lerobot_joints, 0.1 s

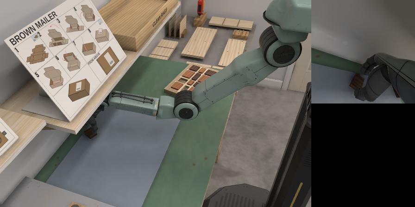R joints -17 43 59 -23 -73 40, 817 156 64, -1 0 -100, 93 -38 0, 57, tips 20 18 148, 31 93 150, 8 94 150, -13 49 79. Torso joints 621. Base. Camera 122 996 1050, 30 -71 -64, -93 -36 -3
{"j1.pos": -16.7, "j2.pos": 42.6, "j3.pos": 59.1, "j4.pos": -23.4, "j5.pos": -73.0, "j6.pos": 39.8, "grip.pos": 49, "thumb_x.pos": 19.9, "thumb_y.pos": 17.8, "thumb_z.pos": 148.4, "index_x.pos": 30.9, "index_y.pos": 93.5, "index_z.pos": 150.2, "middle_x.pos": 8.2, "middle_y.pos": 94.0, "middle_z.pos": 149.9, "ring_x.pos": -13.3, "ring_y.pos": 48.6, "ring_z.pos": 79.3, "t1.pos": 620.8, "forward.pos": 0.0, "left.pos": 0.0, "turn_left.pos": 0.0}

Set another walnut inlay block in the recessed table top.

{"j1.pos": -16.7, "j2.pos": 42.4, "j3.pos": 58.8, "j4.pos": -23.5, "j5.pos": -72.3, "j6.pos": 40.0, "grip.pos": 49, "thumb_x.pos": 19.8, "thumb_y.pos": 18.1, "thumb_z.pos": 148.4, "index_x.pos": 30.9, "index_y.pos": 94.2, "index_z.pos": 150.1, "middle_x.pos": 8.2, "middle_y.pos": 94.4, "middle_z.pos": 149.6, "ring_x.pos": -13.3, "ring_y.pos": 48.7, "ring_z.pos": 79.3, "t1.pos": 620.7, "forward.pos": 0.0, "left.pos": 0.1, "turn_left.pos": 0.0}
